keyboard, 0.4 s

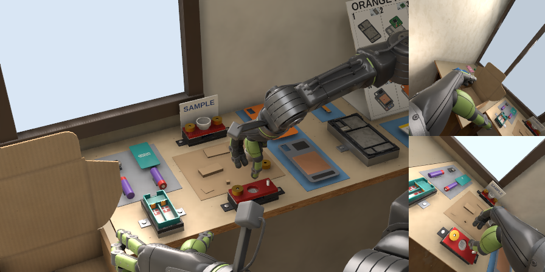R 57 834 1124, -1 100 -1, -51 0 86, 33, tips 14 23 125, 23 70 125, 6 71 125, -10 40 66, -22 39 59. L -80 611 666, -12 38 92, 99 9 9, 96, tips 15 12 123, 21 -106 124, 4 -106 125, -13 -107 122, -28 -104 102. Base. Camera 900, -2 56 83, 100 4 0

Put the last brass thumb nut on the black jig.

R> d11 w20 q16
